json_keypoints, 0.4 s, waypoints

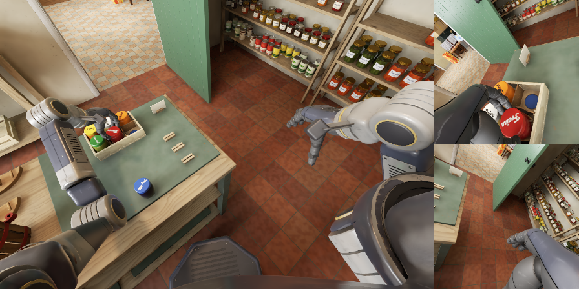R 329 -274 1049, 0 0 -100, 100 0 0, 96, tips 15 -12 123, 21 106 124, 4 106 125, -13 107 122, -28 104 102. L 612 310 874, 0 0 -100, -96 26 0, 45, tips 15 -16 124, 24 -77 125, 6 -76 125, -10 -43 56, -22 -42 51. Base. Camera 104 -13 1429, 55 -10 -83, -18 -98 0
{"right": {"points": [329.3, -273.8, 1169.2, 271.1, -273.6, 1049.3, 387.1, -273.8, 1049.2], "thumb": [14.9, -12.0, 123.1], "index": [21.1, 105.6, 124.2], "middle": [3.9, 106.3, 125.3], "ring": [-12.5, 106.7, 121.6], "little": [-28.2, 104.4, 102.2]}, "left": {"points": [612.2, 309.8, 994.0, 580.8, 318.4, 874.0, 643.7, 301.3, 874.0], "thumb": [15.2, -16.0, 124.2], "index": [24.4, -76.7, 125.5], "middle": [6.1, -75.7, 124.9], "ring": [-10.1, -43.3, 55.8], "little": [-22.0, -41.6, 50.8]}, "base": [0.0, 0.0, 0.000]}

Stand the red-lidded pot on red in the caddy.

{"right": {"points": [329.0, -273.0, 1169.5, 271.0, -272.8, 1049.5, 387.0, -272.9, 1049.5]}, "left": {"points": [612.2, 309.4, 993.3, 579.2, 318.8, 873.3, 645.4, 300.9, 873.3], "thumb": [15.1, -13.9, 124.2], "index": [24.2, -79.4, 125.4], "middle": [6.1, -78.3, 124.9], "ring": [-10.2, -43.6, 55.6], "little": [-21.6, -41.6, 50.7]}, "base": [-0.1, -0.1, 0.000]}
